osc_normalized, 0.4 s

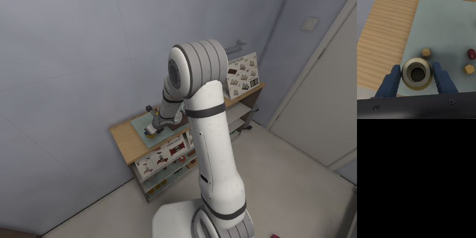R 555 217 894, 42 44 -80, 71 -70 -1, 50. Camera 4 137 1502, 71 -11 -70, -16 -99 0

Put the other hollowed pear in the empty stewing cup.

[0.234, -0.331, 0.328, 0.002, 0.001, -0.154, 0.11]
